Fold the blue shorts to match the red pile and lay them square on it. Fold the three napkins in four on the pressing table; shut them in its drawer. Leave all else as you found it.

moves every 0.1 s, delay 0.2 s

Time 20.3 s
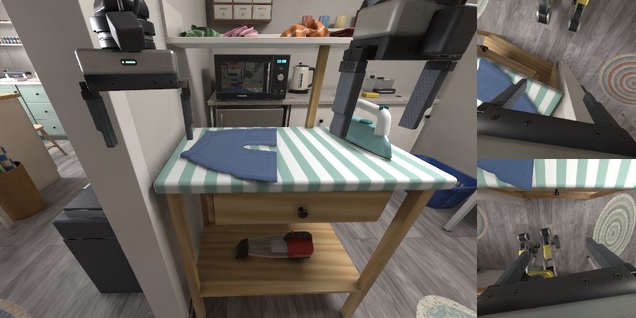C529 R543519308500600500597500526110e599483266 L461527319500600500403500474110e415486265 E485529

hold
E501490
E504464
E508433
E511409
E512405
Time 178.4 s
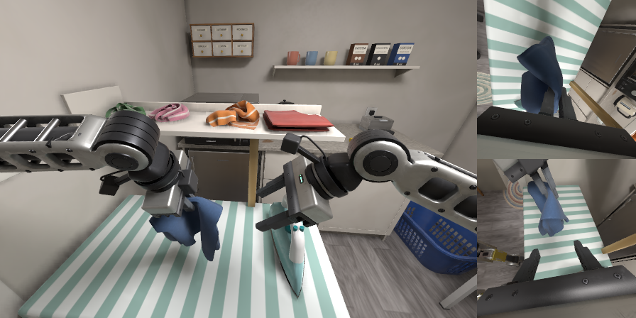C528 R507565318434571525510475596067e602548268 L470569326514589543501456590010e390522294 E514529

hold
hold
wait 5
R496499499498502501503
R491497499496504502508
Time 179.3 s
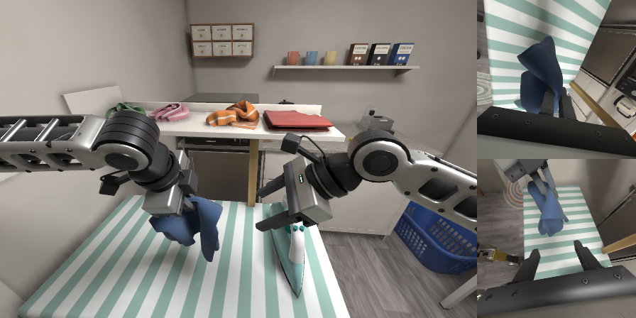C528 R507565318434571525510475596067e602548268 L470569326514589543501456590010e390522294 E514529

R486496498495505504500e493495507
R483495498493507505507e492496508
R481495498492509505500
R480497498492509506506
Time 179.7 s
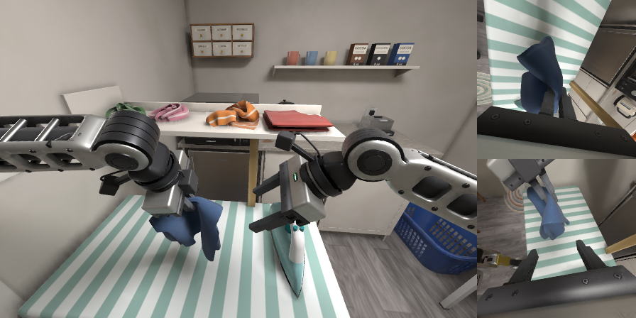C528 R504564317433570525515481597075e600548270 L470569326514589543501456590010e390522294 E514529

R480499498492509506500
R481500499492509506500
R483502500495505504500
R484505502498502501500
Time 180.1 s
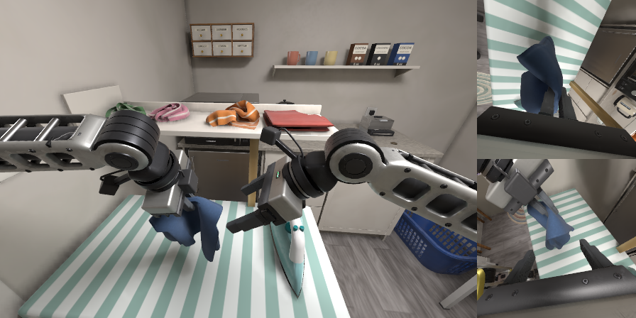C528 R495562317430567525530495595088e596548274 L470569326514589543501456590010e390521294 E514529

R485509504
R485512505
R487515506
R489515506
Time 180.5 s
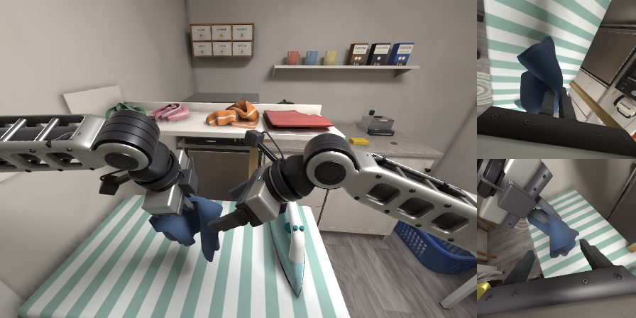C528 R488564317430566526535500594088e590549277 L470569326514589543501456590010e390521294 E514529

R492513505
R495509503
R497505502
hold
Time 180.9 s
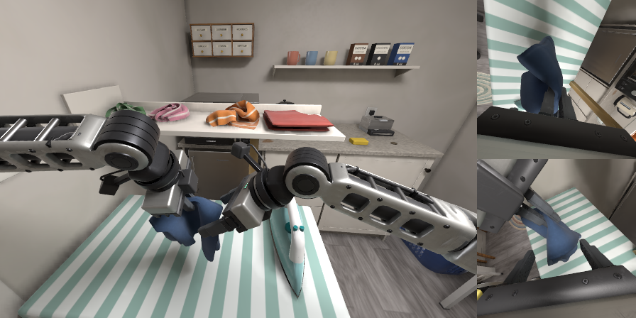C529 R483571320430566526535500594088e586552279 L470569326514589543501456590010e390521294 E514529

hold
hold
R504498498500500500490
R507496498500500500463
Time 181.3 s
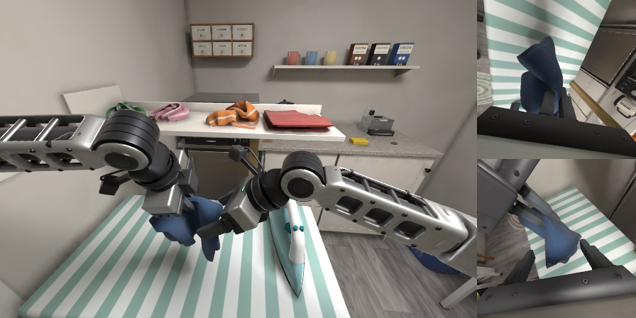C528 R482572320430566526535500594088e585553279 L470569326514589543501456590010e390521294 E514529

R506495498
R504496498
hold
R501500500501499500500
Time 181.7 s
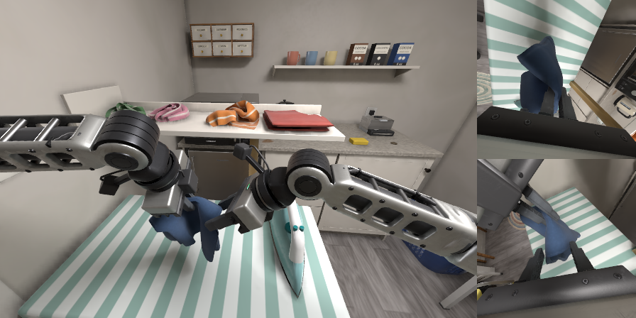C528 R484570320430566526535500594051e587553278 L470569326514589543501456590010e390521294 E514529

R501500500501499500466
hold
R500500500
hold
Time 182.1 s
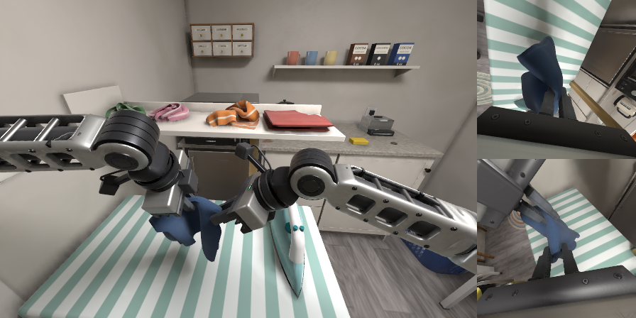C528 R485570319429566526534499594017e588552278 L470569326514589543501456590010e390521294 E514529

hold
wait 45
R500500500500500500492
R500500500500500500492
hold
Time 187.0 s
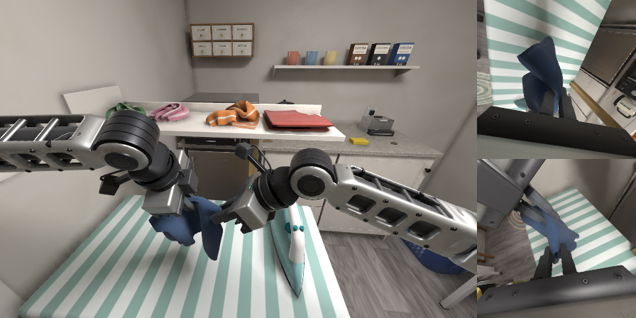C528 R485570319429566526534499594017e588553278 L470569326514589543501456590010e390521294 E514529

hold
hold
hold
hold
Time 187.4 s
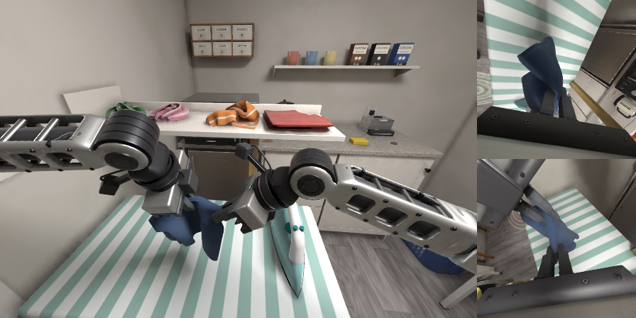C528 R485570319429566526534499594009e588553278 L470569326514589543501456590010e390521294 E514529

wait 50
R500500501501500500500
R501499502502499499500 L500499501501500500500
R502499502504498497500
R502498503506498496500 L501499501502500500500
R502498504507497496500 L501499501502500500500
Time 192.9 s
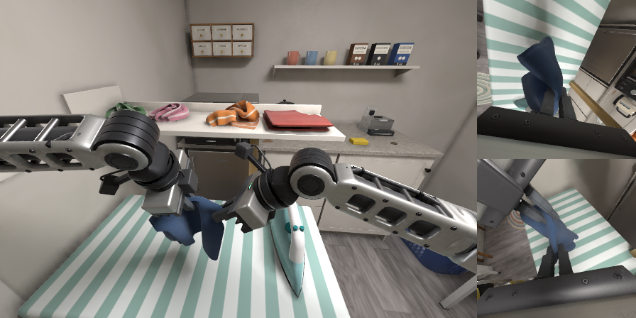C528 R485570320430566527533497594009e588552278 L470569326514589544502455589010e390521294 E514529

R502498504507496495500 L501499501502500500500
R503498504507497495500 L501498501502500500500
R503498504508497495500 L501498501502500500500
R503498504508497495500 L501498501502500500500
